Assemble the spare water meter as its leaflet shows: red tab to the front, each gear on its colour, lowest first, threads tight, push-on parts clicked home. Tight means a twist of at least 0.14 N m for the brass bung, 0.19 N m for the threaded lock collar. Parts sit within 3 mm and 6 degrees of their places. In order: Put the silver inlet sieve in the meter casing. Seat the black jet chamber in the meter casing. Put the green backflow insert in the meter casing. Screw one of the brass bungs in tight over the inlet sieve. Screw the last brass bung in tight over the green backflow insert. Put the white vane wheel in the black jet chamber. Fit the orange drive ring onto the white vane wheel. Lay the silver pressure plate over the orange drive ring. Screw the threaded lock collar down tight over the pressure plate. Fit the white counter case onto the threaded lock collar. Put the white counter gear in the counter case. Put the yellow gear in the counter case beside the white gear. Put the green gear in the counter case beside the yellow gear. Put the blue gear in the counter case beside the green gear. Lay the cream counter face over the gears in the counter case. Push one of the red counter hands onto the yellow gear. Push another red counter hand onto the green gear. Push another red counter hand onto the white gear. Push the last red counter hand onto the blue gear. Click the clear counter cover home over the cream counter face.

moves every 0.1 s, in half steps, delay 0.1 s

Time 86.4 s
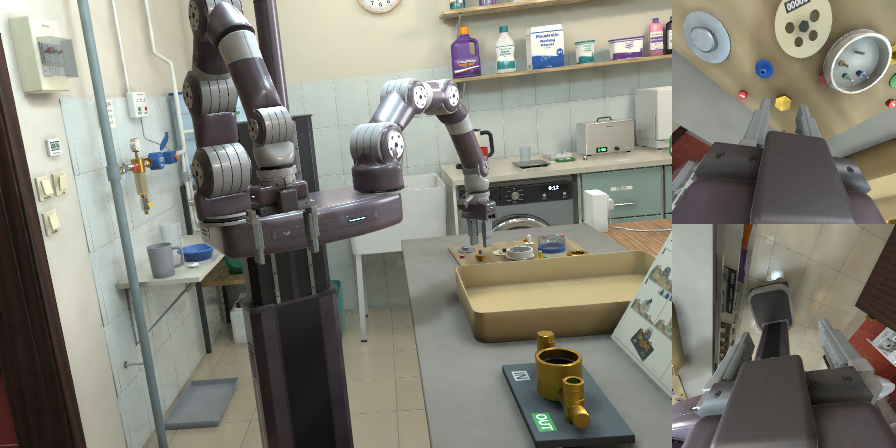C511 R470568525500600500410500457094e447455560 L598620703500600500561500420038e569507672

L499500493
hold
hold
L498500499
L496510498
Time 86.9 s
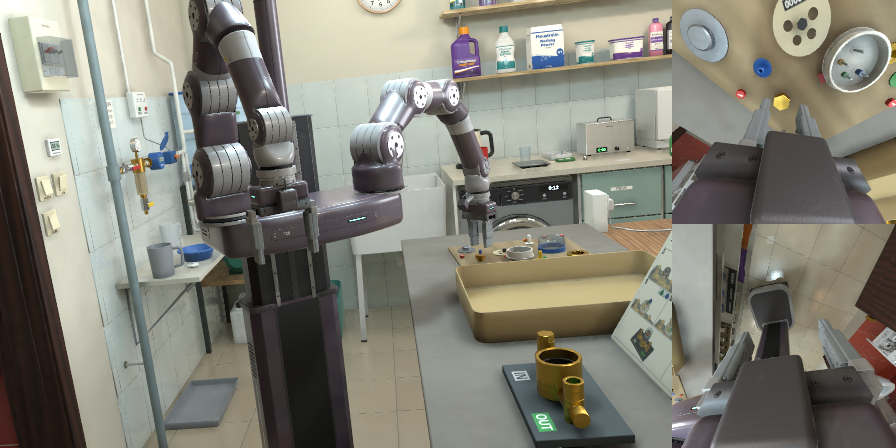C511 R470568525500600500410500457094e447455560 L598621703500600500561500420038e569507672

L494522499
L492530498
L494530499
L495524497
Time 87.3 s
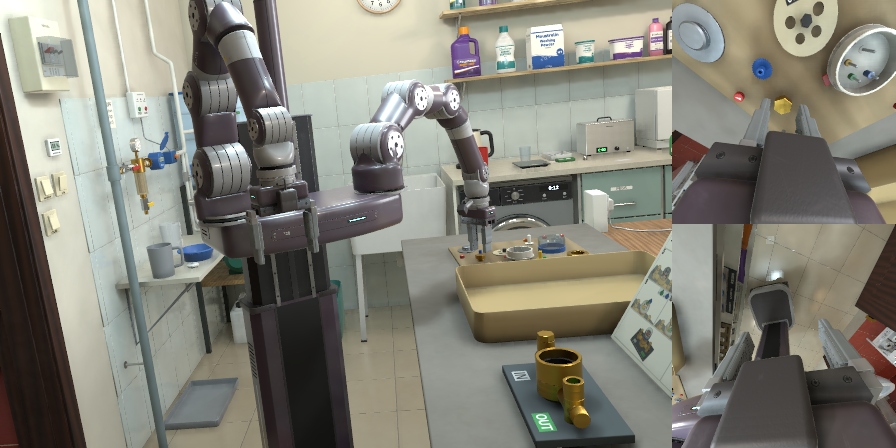C511 R470568525500600500410500457094e447455560 L597626703500600499560500420038e569512673

L496514498
L498506499
hold
hold
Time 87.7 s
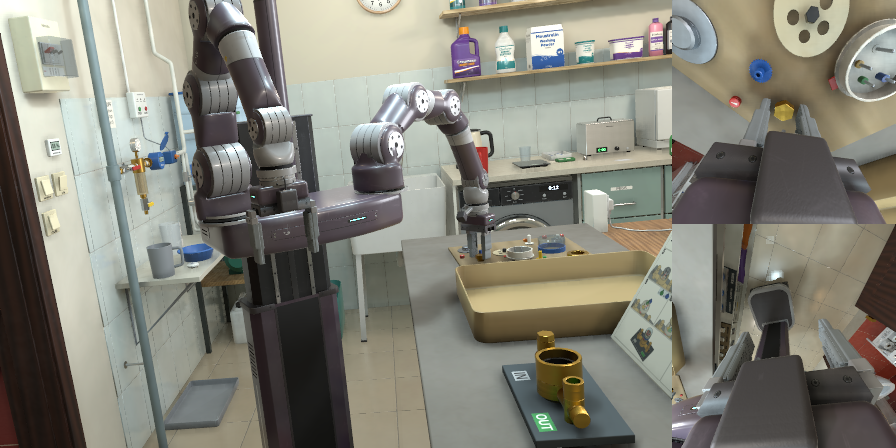C511 R470568525500600500410500457094e447455560 L596629703500600500560500420038e569514674

L499498497500498500475
hold
hold
hold
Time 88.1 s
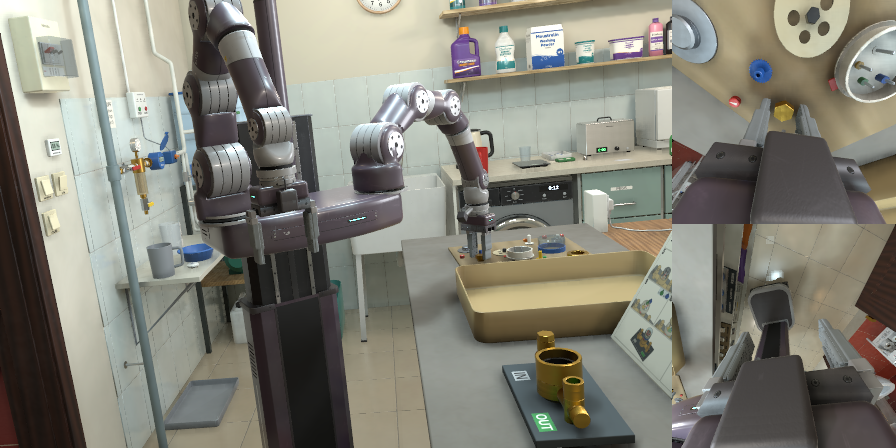C511 R470568525500600500410500457094e447455560 L596629703500600499561500421025e569514674

hold
L498498499
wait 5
L497498501
hold
hold
hold
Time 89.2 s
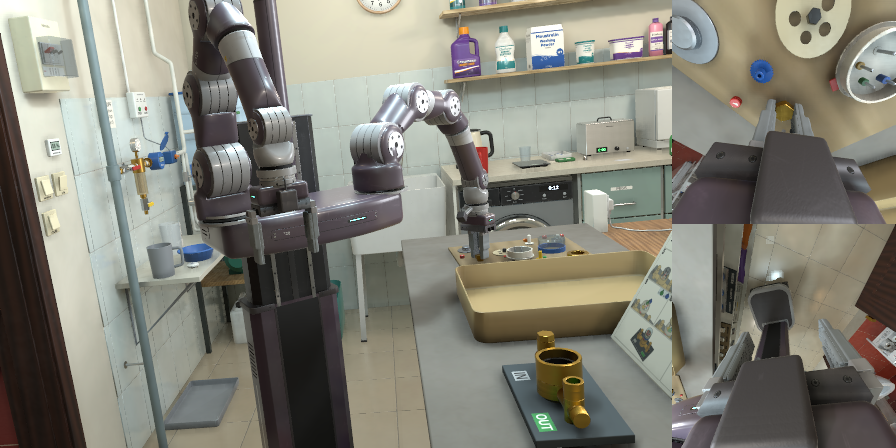C511 R470568525500600500410500457094e447455560 L596629703500600499561500421025e569514674

L499472497
L499442493500496500500
L498420465500480500500
L497414431500464500500
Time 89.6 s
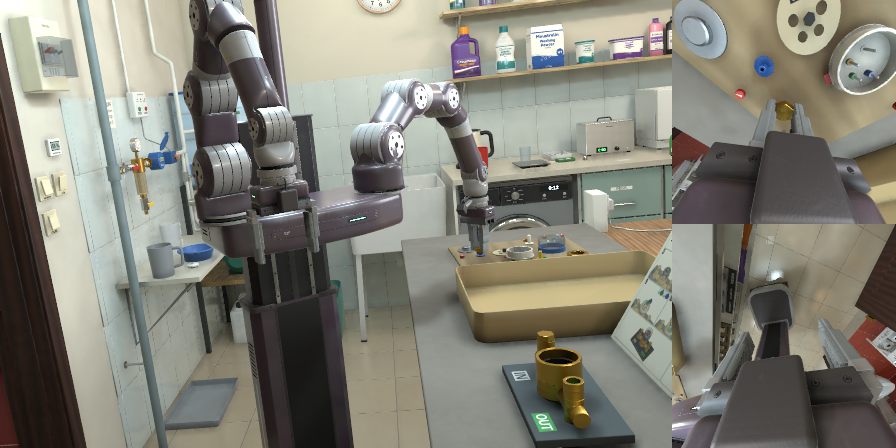C511 R470568525500600500410500457094e447455560 L596619700500600500566500425025e568504670

L497434397499458502500
L497458375497456501500
L499472367497458501500
L498474366497460501500
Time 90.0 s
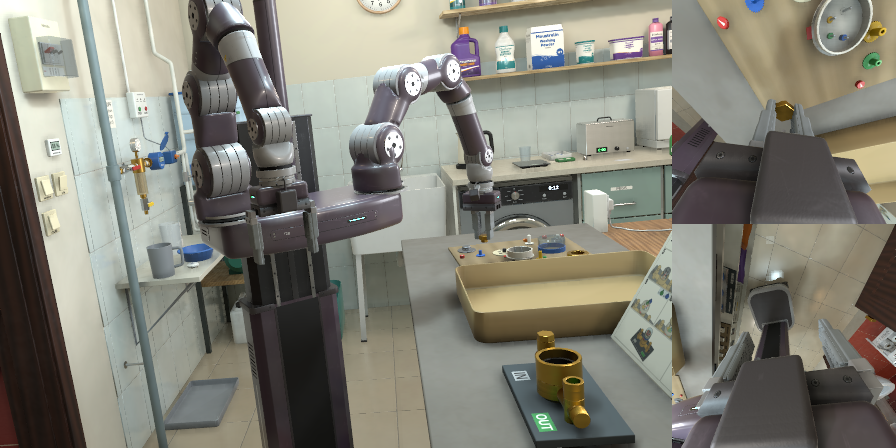C511 R470568525500600500410500457094e447455560 L596609676500600501586500449024e569489655

L496474365497466501500
L496472365497472501500
L496472365497480501500
L496474365498490499500
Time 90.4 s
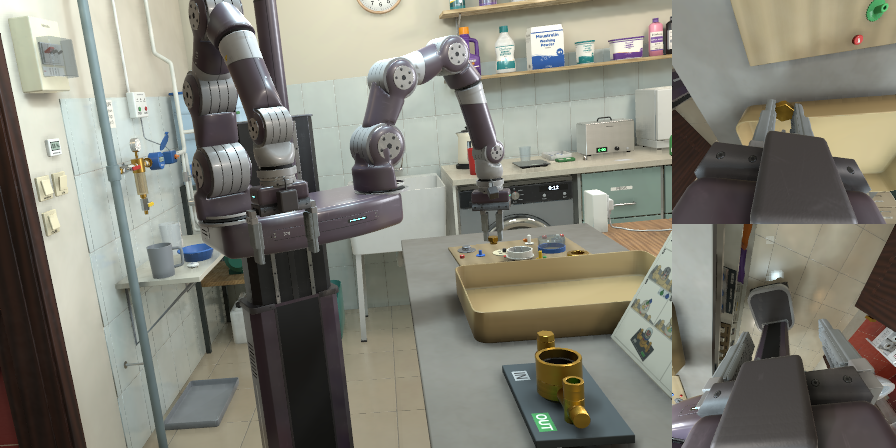C511 R470568525500600500410500457094e447455560 L595603647500600501595500469025e569481637

L497474368
L496474374497504501500
L495478396497512501500
L496484426496516500500
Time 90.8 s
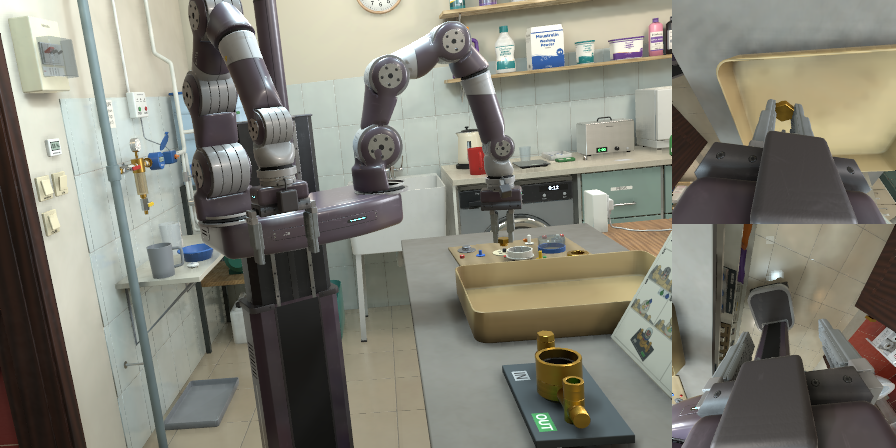C511 R471568524500600500410500457094e447455560 L594598621500600502594501466025e567475620

L498492461496510500500
L498496487
L498498499
hold
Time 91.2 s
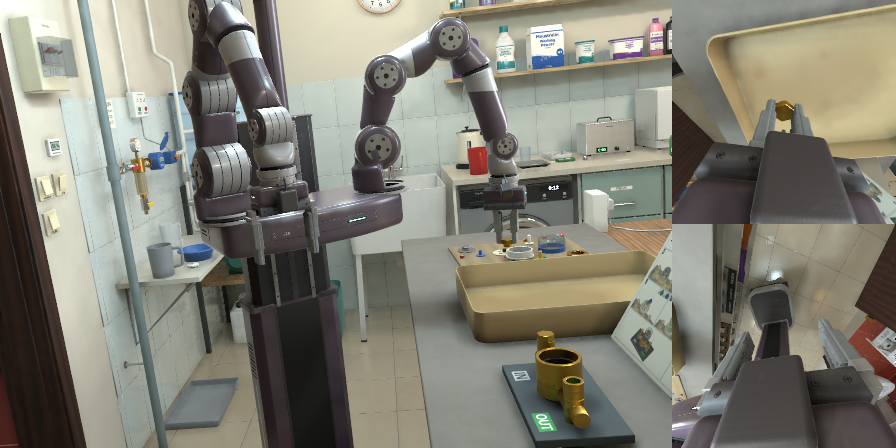C511 R471568525500600500410500457094e447455560 L594597616500600500592500462025e567475618

hold
hold
B500501497
B501503486
B503507472
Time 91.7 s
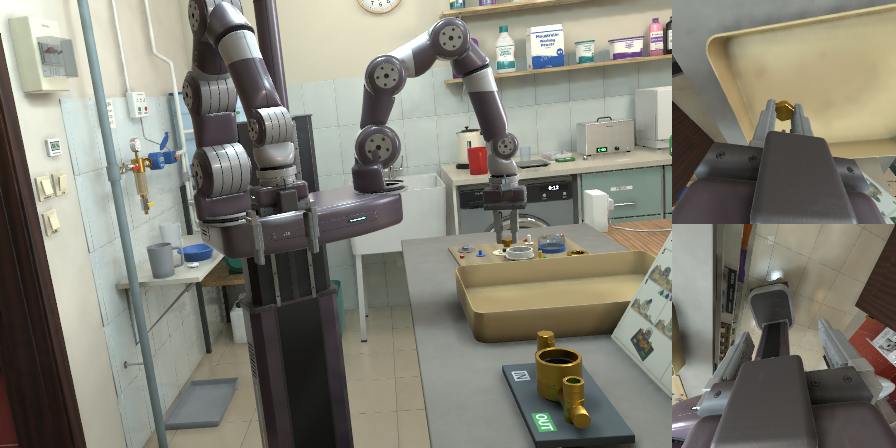C511 R470568525500600500409500458094e447455561 L594597615500600500592500461025e567475616

B504510458
B504513447
B505516437
B506517431
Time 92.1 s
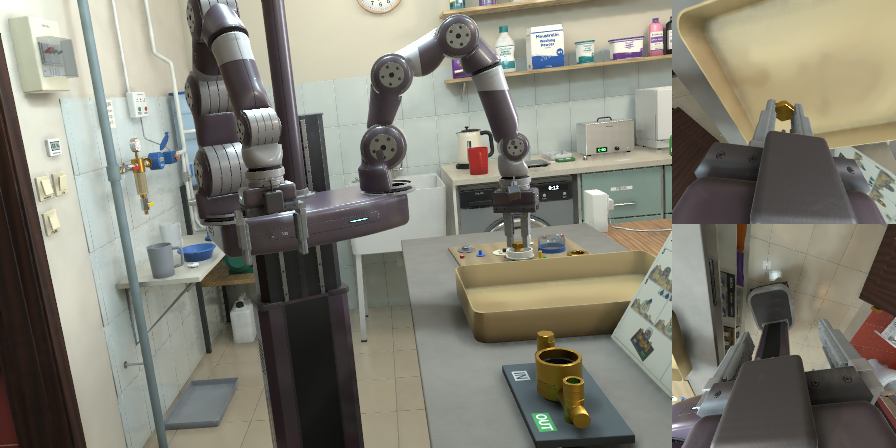C511 R463568526500600500404500470094e445455566 L599597599500600500586500449025e573475602

B507517428
B507517428
B506517431
B505515438
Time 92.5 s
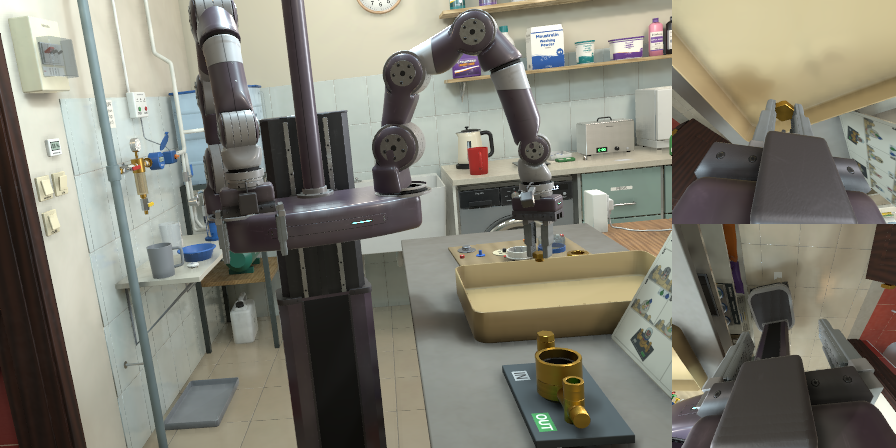C511 R453568530500600500400500492094e444455573 L601597572500600500573500432025e576475581

B504513448
B503510459
B502506473
B501503488
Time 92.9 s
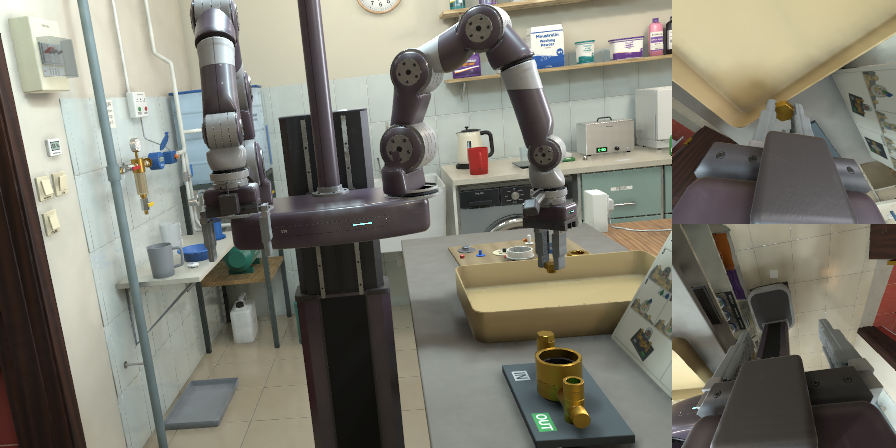C511 R447568535500600500400500506094e444455577 L600597555500600500562500422025e576475569

hold
hold
hold
hold
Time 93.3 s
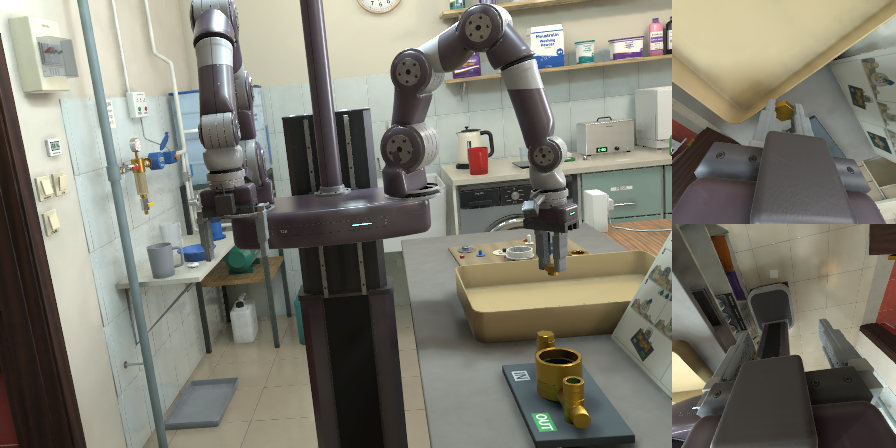C511 R446568535500600500400500507094e444455577 L599597553500600500561500421025e576475568

hold
hold
L491500478500496500500
L486502450500492500500
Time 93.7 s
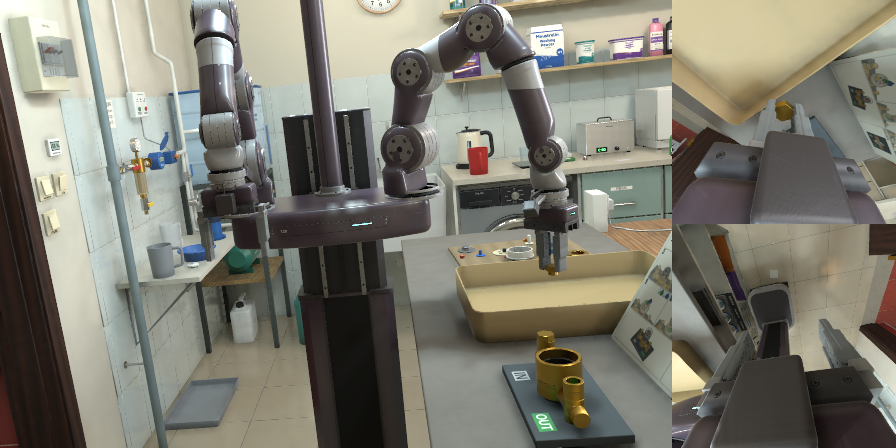C511 R447568535500600500400500507094e444455577 L599597552500600500563500422025e576475567

L479504419500488500500
L473506396498486499500
L468506384498482499500
L466506379497480501500
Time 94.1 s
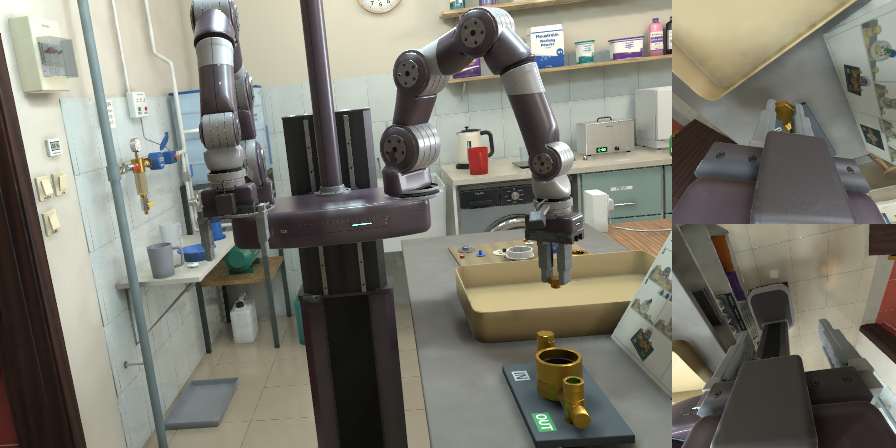C511 R447568535500600500400500507094e444455577 L593599531501600501571501429025e572479554

L466506379497476501500
L466506379497474501500
L466506379496472500500
L466506379496468500500
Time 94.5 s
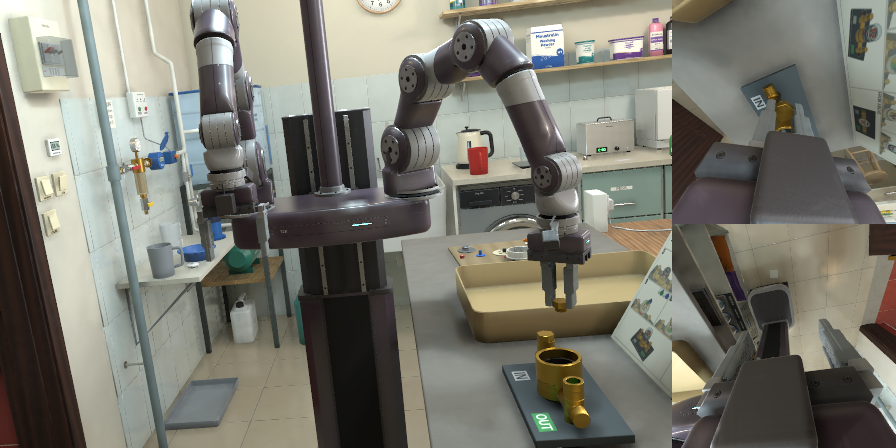C511 R447568535500600500400500507094e444455577 L586601505500600501583500444025e566486540

L467506377497466501500
L468508380497464501500
L469510382497464501500
L469512390496466500500
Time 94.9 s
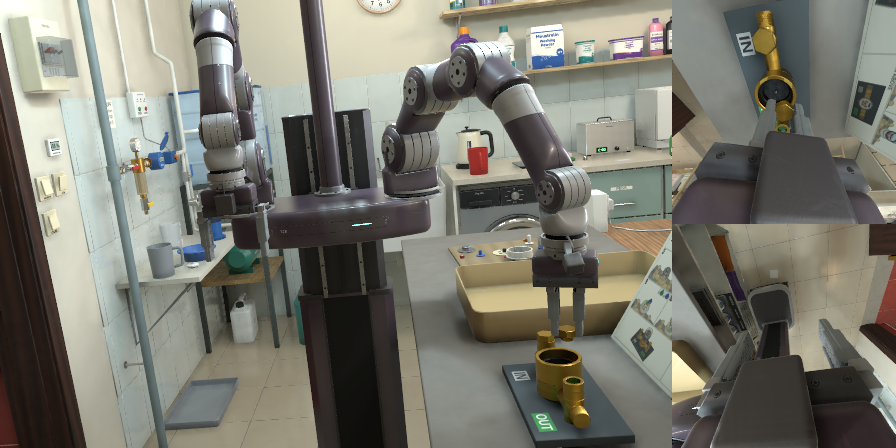C511 R446568535500600500400500507094e444455577 L579604479500600501595501468025e562498527

L477520418496478498500
L486528450
L491518478
L497504494
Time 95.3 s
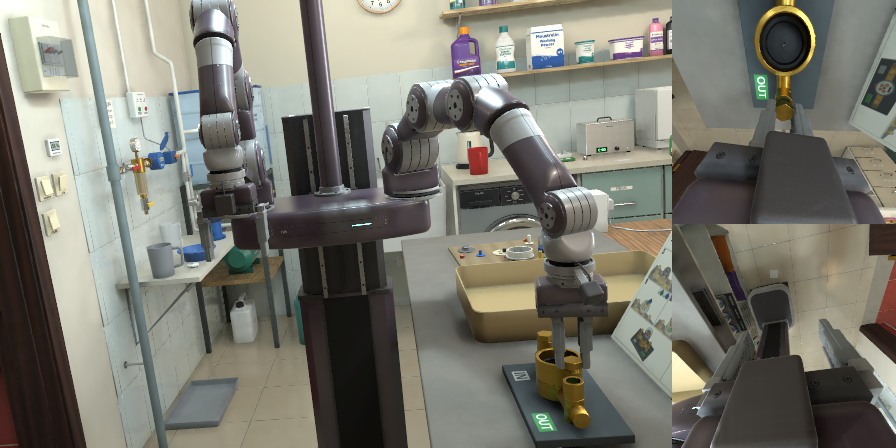C511 R446568535500600500400500507094e444455578 L575609467500600501597500477025e559509520

hold
hold
hold
hold
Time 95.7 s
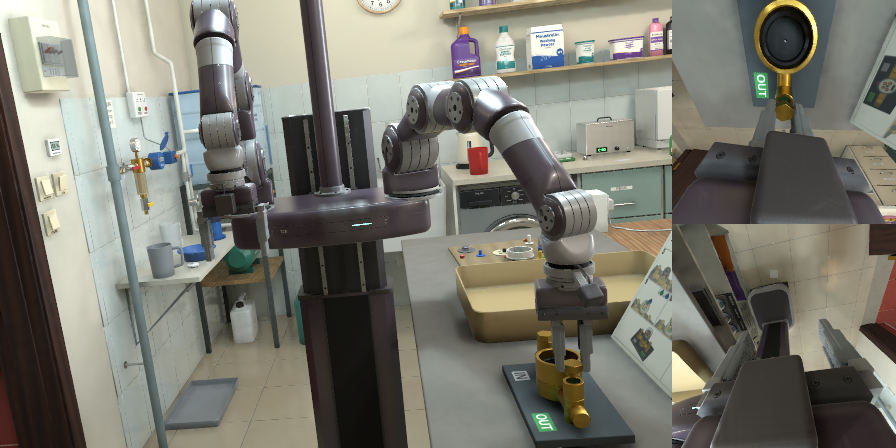C511 R446568535500600500400500507094e444455578 L575609466500600500597500477025e559509520

hold
L500496504
hold
hold
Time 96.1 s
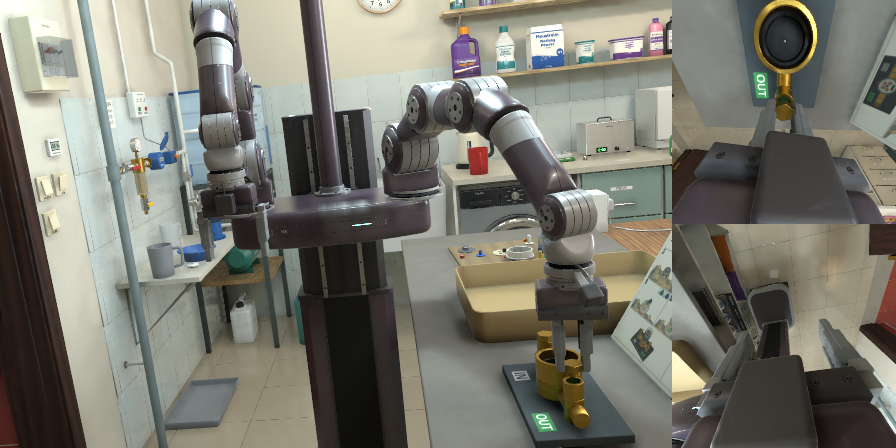C511 R446568535500600500400500507094e444455578 L575609466500600500597500477025e559509520

hold
hold
L499504502
L498510504
L500510504
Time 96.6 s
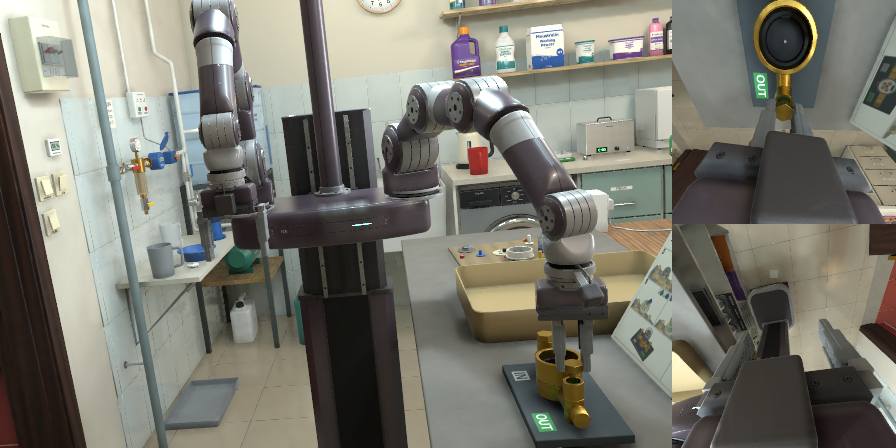C511 R446568535500600500400500507094e444455578 L575610467500600500597500477025e559510520

L499508502
L499506502
L499504502
hold
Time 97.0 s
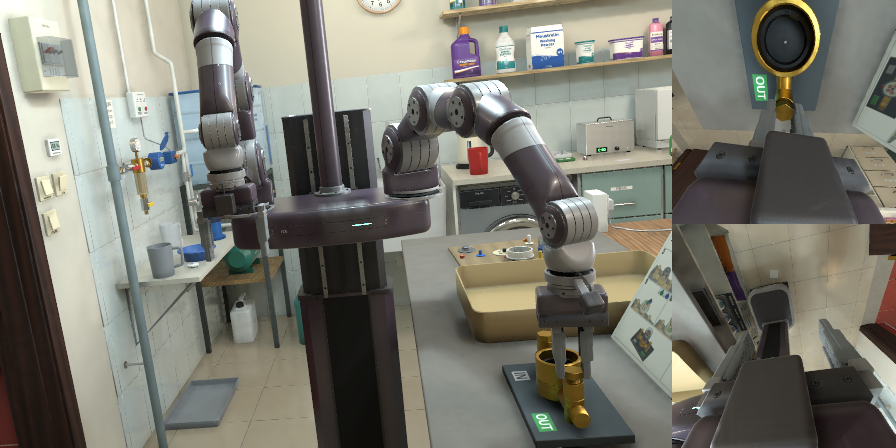C511 R446568535500600500400500507094e444455578 L575612467500600500597500477025e560511520

hold
hold
L500500504
hold
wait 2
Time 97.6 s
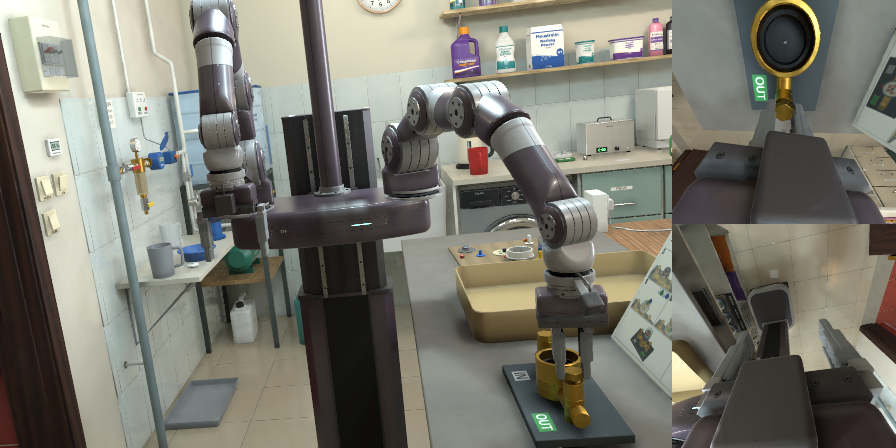C511 R446568535500600500400500507094e444455577 L575612467500600500597500477024e560511520

L499502506
L499504506
hold
L499504506500508500500
L500504504500548500500
L500504504500592500500
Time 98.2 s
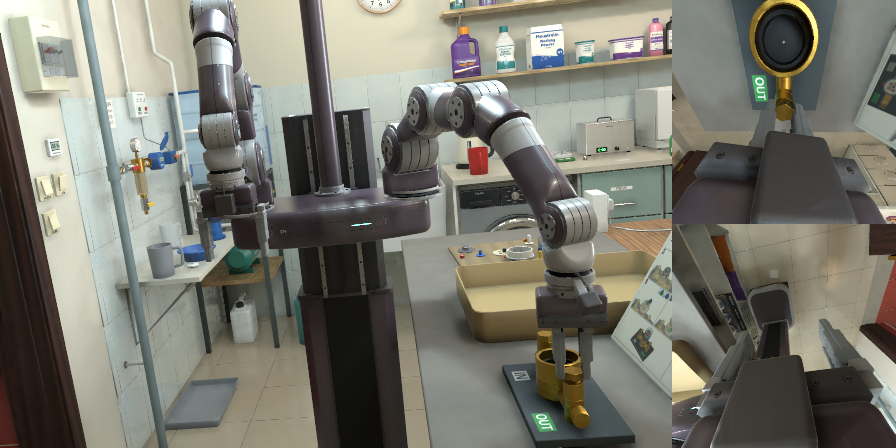C511 R446568535500600500400500507094e444455578 L575612467500600500593500463025e560511520

L500504504500612500500
L500504504500616500500
L499504506500616500500
L499504506500616500500
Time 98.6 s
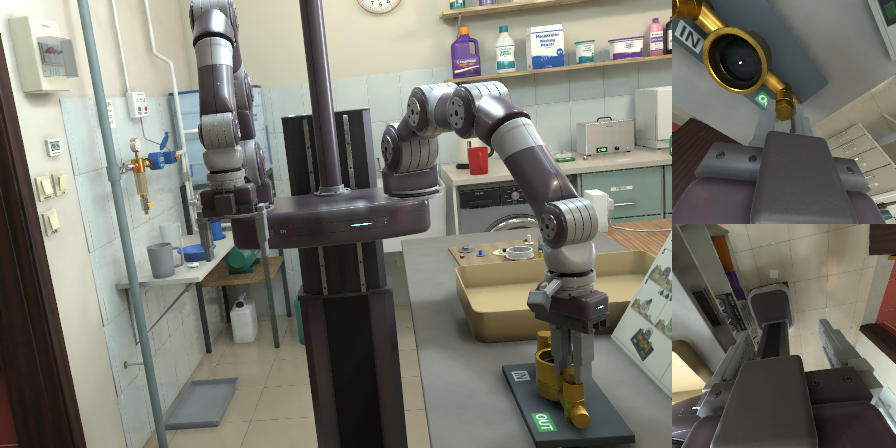C511 R446568535500600500400500507094e444455577 L575612467500600500533500406025e560511520

L499504506500616500500
L499504506500618500500
L499504506500618500500
L499504506500616500500
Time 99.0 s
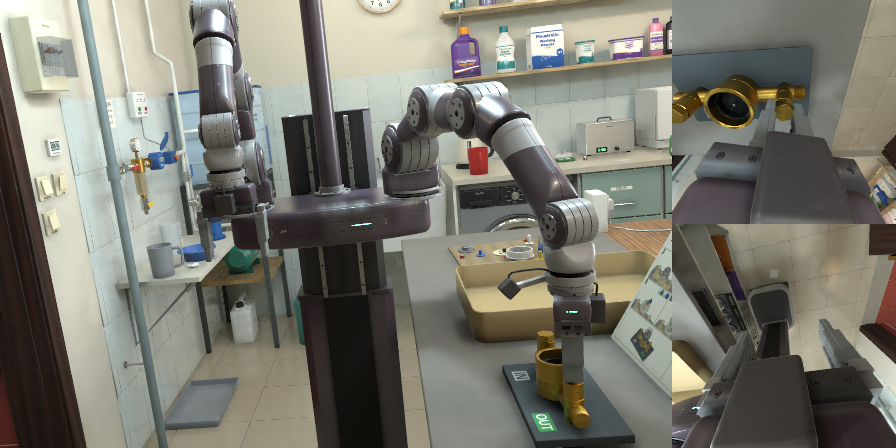C511 R446568535500600500400500507094e444455578 L575612467500600500449500414025e560512520

L499504506500616500500
L499504506499616502500
L499504506499616502500
L499504506500616500500
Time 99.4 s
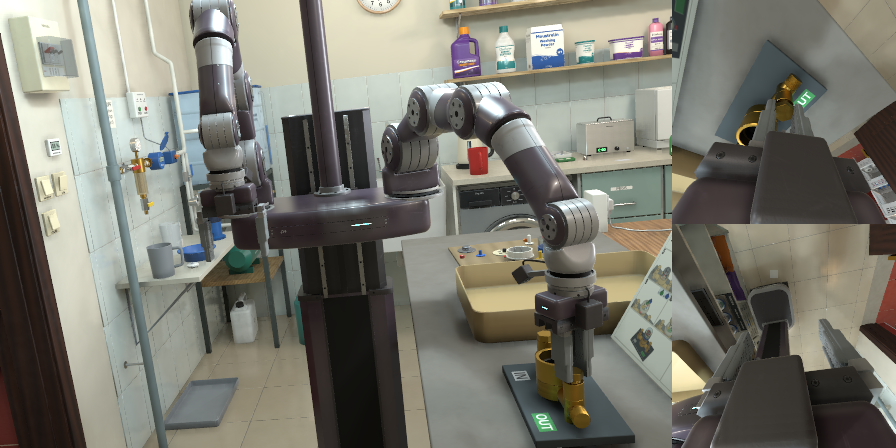C511 R446568535500600500400500507094e444455578 L575612467500600500401500483025e560512520

L499504506500618500500
L499504506500618500500
L499504506500616500500
L499504506500616500500
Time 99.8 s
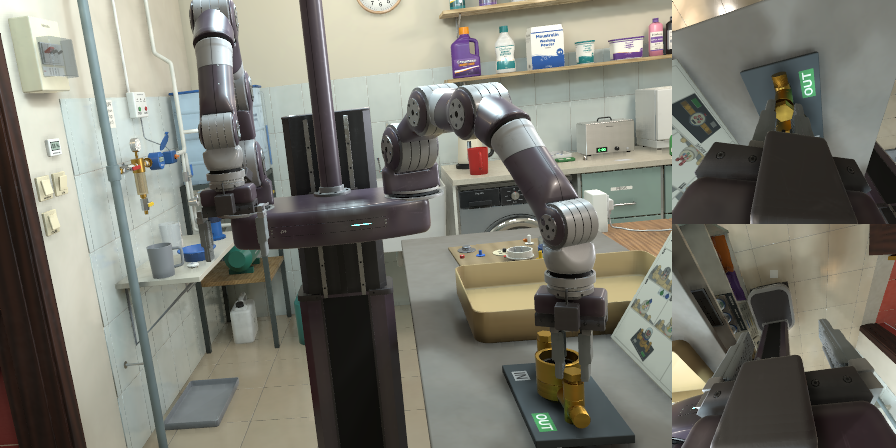C511 R446568535500600500400500507094e444455578 L575612467500600501424500565025e560512520

L499504506500616500500
L499504506500616500500
L499504506499618502500
L501504507499618502500
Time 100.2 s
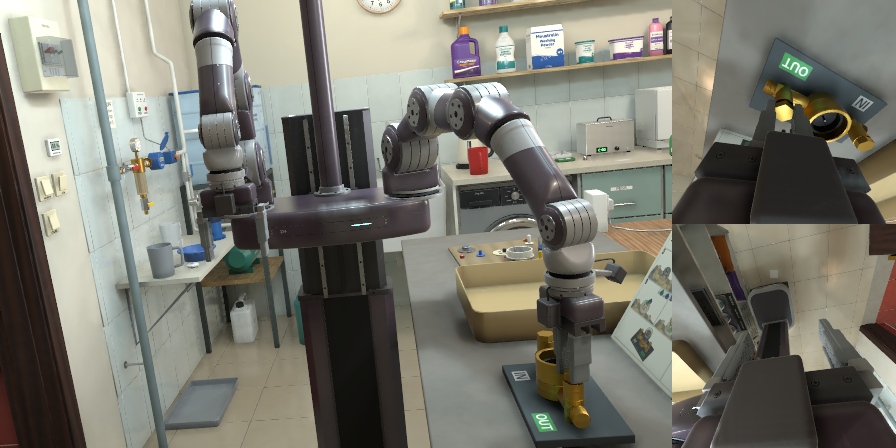C511 R446568535500600500400500507094e444455578 L575612467500600500501500600025e560512520

L501504507500616500500
L501504507500608500500
L499504506500568500500
L499504506500526500500
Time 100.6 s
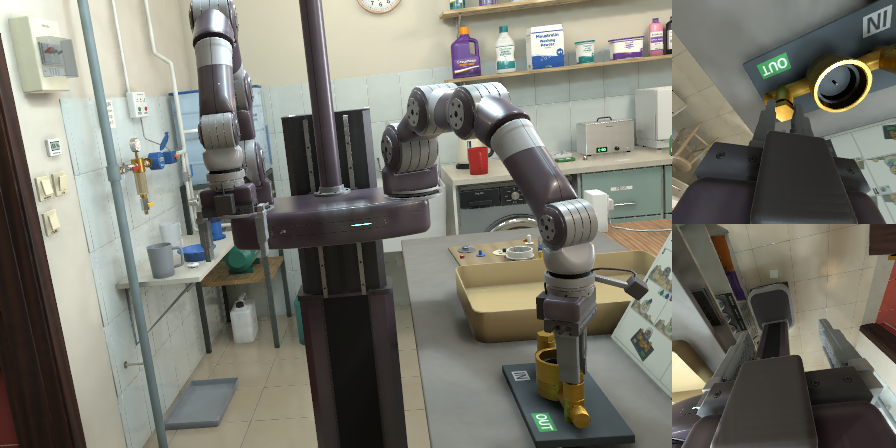C511 R446568535500600500400500507094e444455578 L575612467500600500566500575024e560512520

hold
hold
L499498502
hold
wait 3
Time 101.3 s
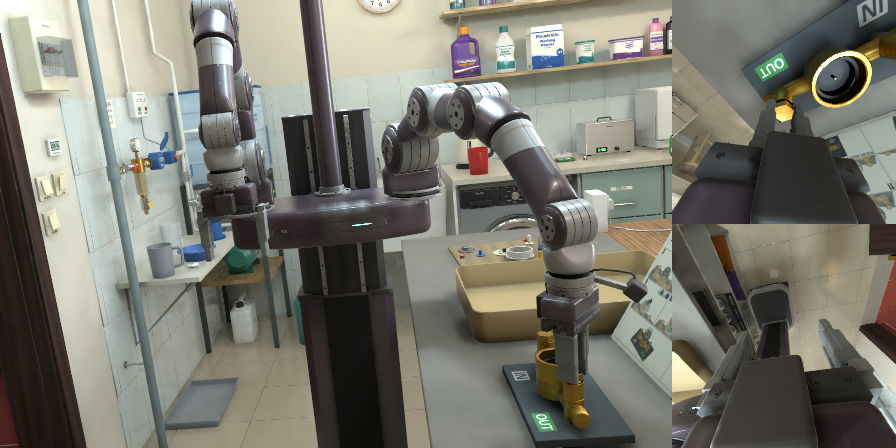C511 R446568535500600500400500507094e444455578 L575612467500600500568500573024e560512520

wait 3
L499498502500500500511
hold
hold
L498500504500470500500
L499502506500424500500
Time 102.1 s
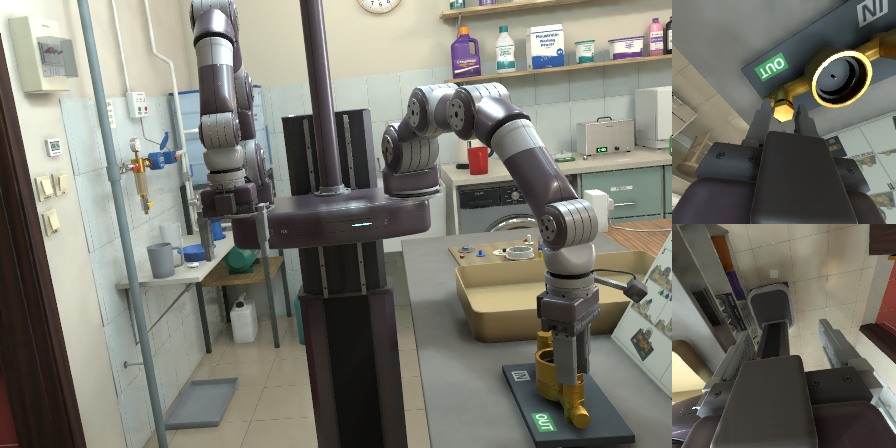C511 R446568535500600500400500507094e444455578 L575612467500600500566499575035e560512520

L499502506500394500500
L498500504500386500500
L499498502500384500500
L499498502500384500500
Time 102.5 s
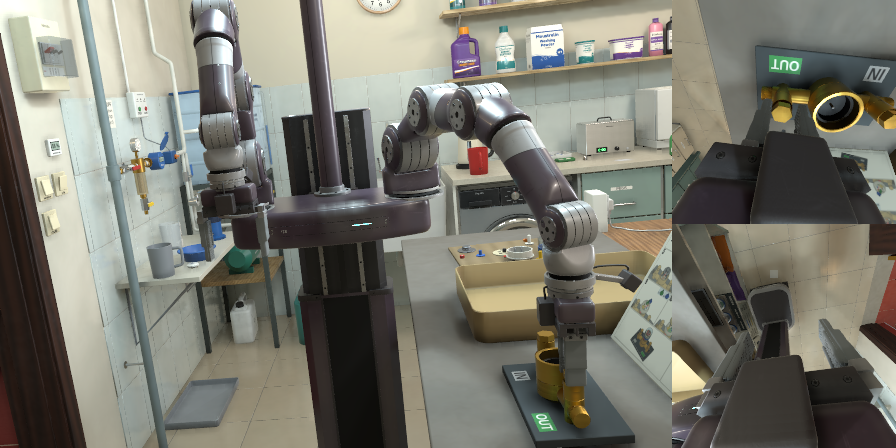C511 R446568535500600500400500507094e444455578 L575613467500600500494500600035e560512520

L499498502500384500500
L499498502502384501500
L499498502502386501500
L499498502501386498500
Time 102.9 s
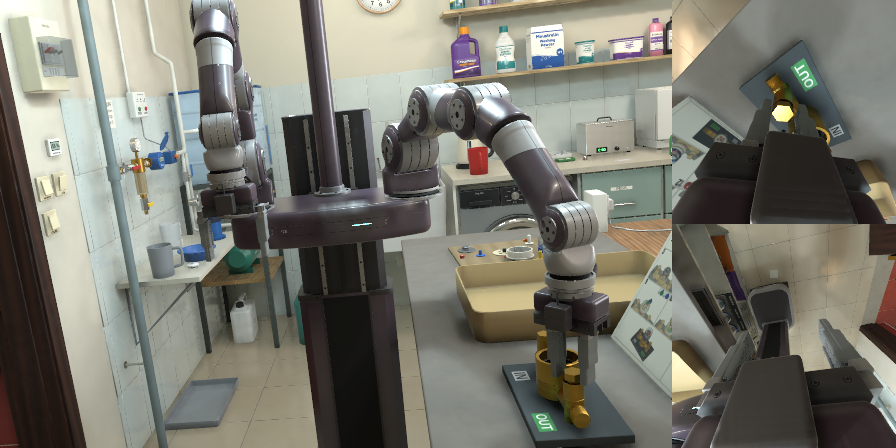C511 R446568535500600500400500507094e444455578 L575613467499600500420499559035e560512520

L499498502501384498500
L496496503500384500500
L498496504500384500500
L499498502500384500500
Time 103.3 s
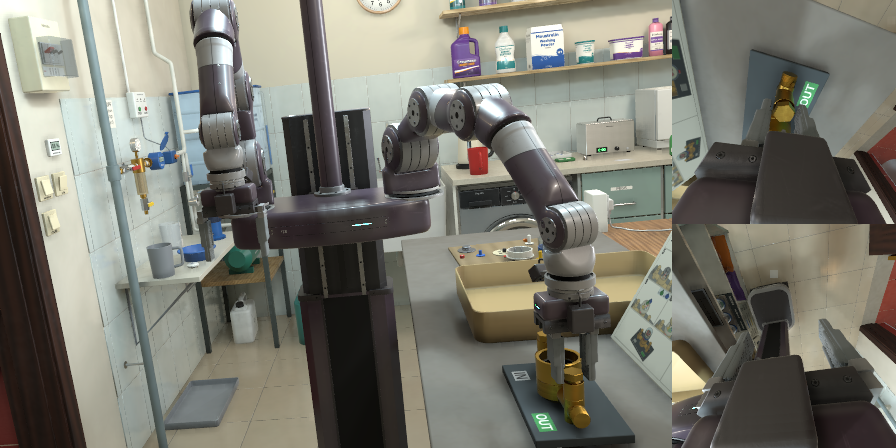C511 R446568535500600500400500507094e444455578 L575613467500600500403500477035e560512520

L499498502500386500500
L499498502500386500500
L499498502500384500500
L499498502500384500500
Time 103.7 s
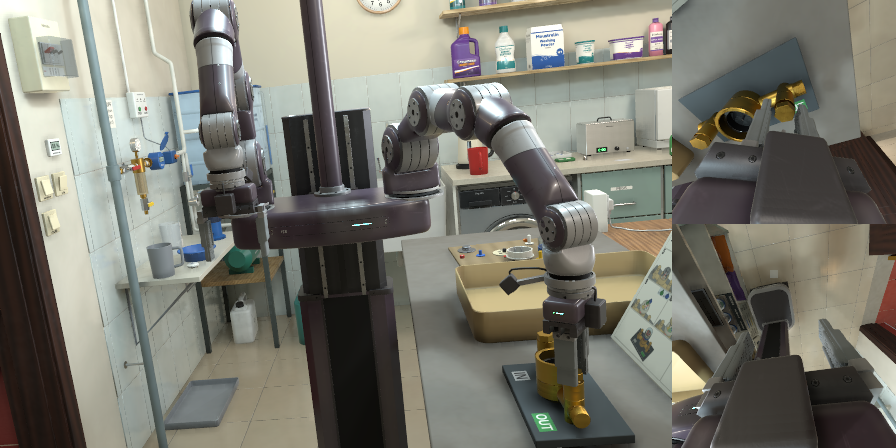C511 R446568535500600500400500507094e444455578 L575613467500600500455500411035e560512520

L499498502500386500500
L499498502500386500500
L499498502500384500500
L499496502500384500500
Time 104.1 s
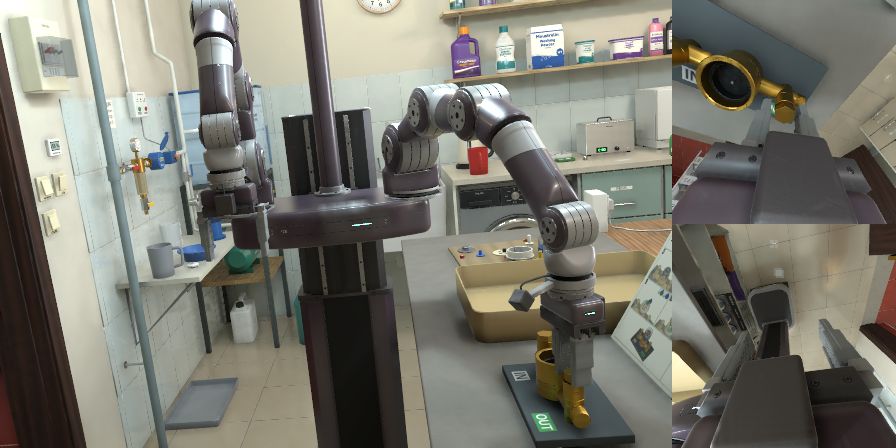C511 R446568535500600500400500507094e444455578 L575613467500600500540500408035e560512520

L499496502500384500500
L498498504500386500500
L498498504500416500500
L499498502499462497478
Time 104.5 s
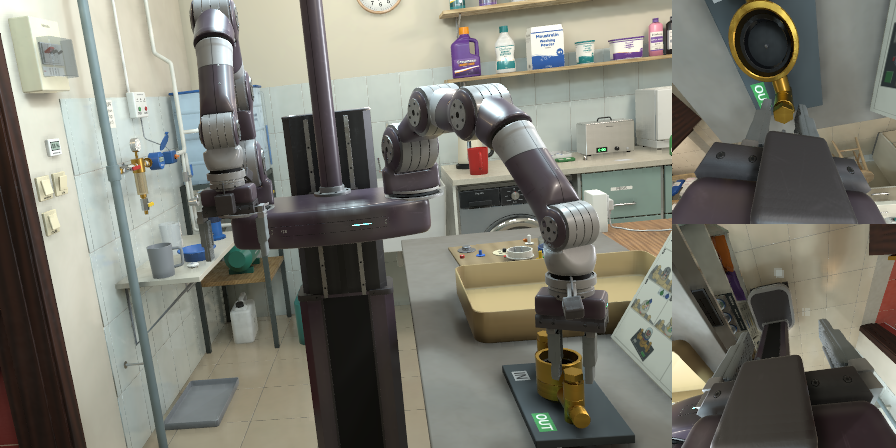C511 R446568535500600500400500507094e444455578 L575613467499600500595501468035e560512520

L499498502499490497500
L497498501500500500500
L499498502
hold
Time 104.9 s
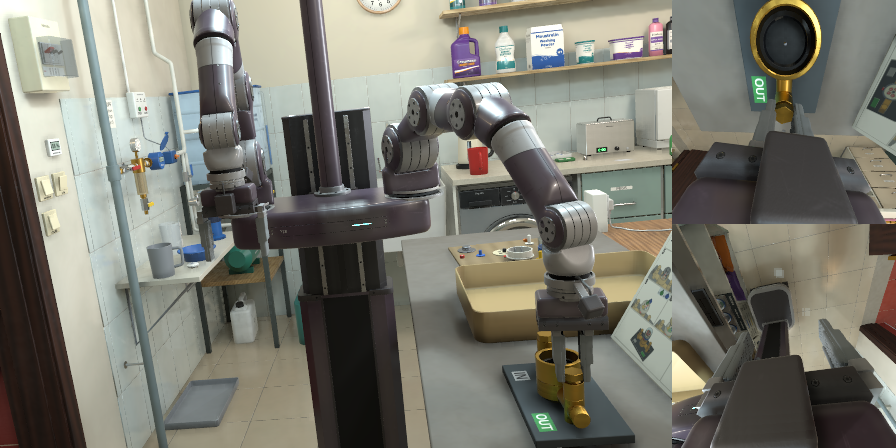C511 R446568535500600500400500507094e444455578 L575613467500600500597500477025e560512520

L499498502500530500500
L499498502500578500500
L499498502500606500500
L496498503500614500500
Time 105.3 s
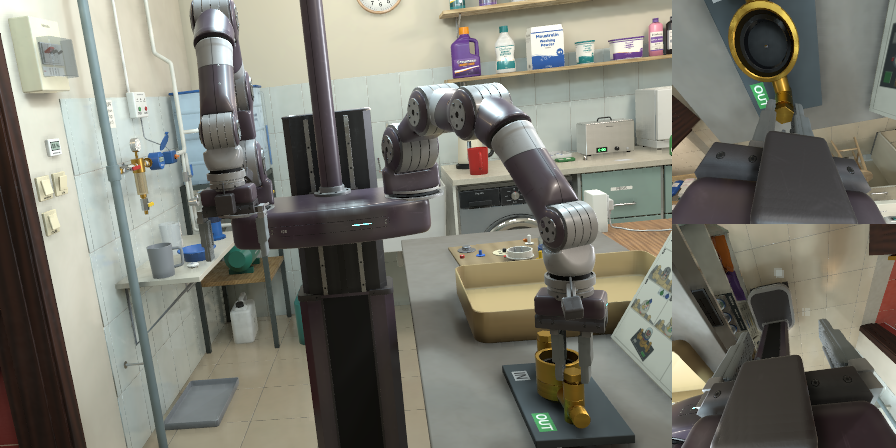C511 R447568535500600500400500507094e444455577 L576613467500600500576500435024e560512520

L496498503499616502500
L496498503499616502500
L495498504500616500500
L495498504500614500500
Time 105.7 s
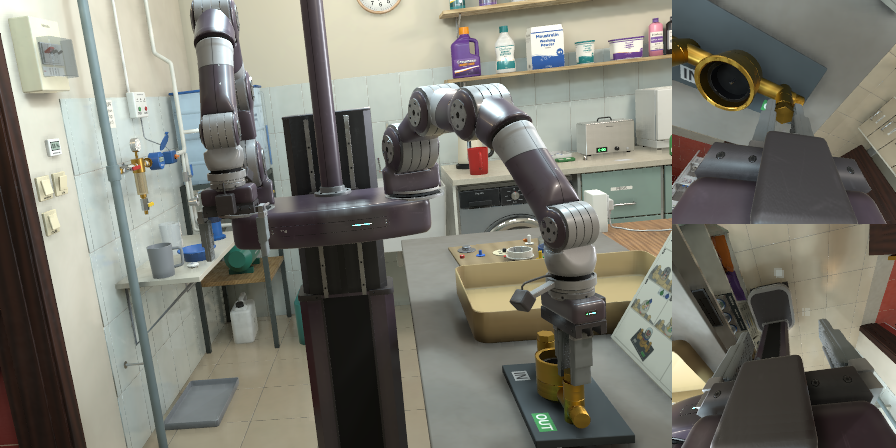C511 R447568535500600500400500507094e444455578 L576613467500600500498500400024e560512520

L495498504499614502500
L496498507499616502500
L496498507499616502500
L496498507500614500500
